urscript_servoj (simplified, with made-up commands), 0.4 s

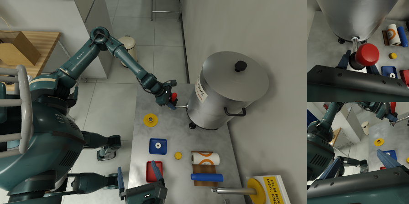R joints 53 47 -24 109 -54 89 -22, 377 -134 292, -21 86 -46, 95 7 -30, 110. L joints 113 44 -120 102 -108 40 49, 594 167 158, 62 -25 -74, -37 -93 0, 43. Torso joints 336. Base. Camera 421 -180 839, 8 48 -87, 99 -14 1
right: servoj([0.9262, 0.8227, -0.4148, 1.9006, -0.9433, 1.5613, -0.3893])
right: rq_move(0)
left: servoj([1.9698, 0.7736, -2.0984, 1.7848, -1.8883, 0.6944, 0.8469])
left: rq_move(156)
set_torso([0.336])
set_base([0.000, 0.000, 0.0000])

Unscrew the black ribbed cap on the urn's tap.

right: servoj([0.9290, 0.8225, -0.4148, 1.9000, -0.9423, 1.5618, -0.3871])
left: servoj([1.9635, 0.5245, -2.0769, 1.7328, -2.0442, 1.2209, 1.6983])
left: rq_move(177)
set_torso([0.334])
set_base([0.000, 0.000, 0.0001])
